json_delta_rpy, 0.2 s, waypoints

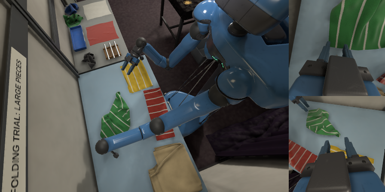R 565 -132 992, 58 54 -61, 68 -73 1, 49. L 716 348 846, 10 -18 -98, -85 -53 1, 43. Base. Camera 445 455 1826, 0 -41 -91, -100 8 -4

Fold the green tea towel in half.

{"right": {"position": {"x": 0.0, "y": 0.7, "z": -0.4}, "rotation": {"roll": -0.2, "pitch": 0.4, "yaw": 0.0}}, "left": {"position": {"x": 1.8, "y": -2.2, "z": -22.0}, "rotation": {"roll": -0.1, "pitch": -0.7, "yaw": 0.1}}, "base": {"forward": -0.3, "left": -0.4, "turn_left": 0.0}}
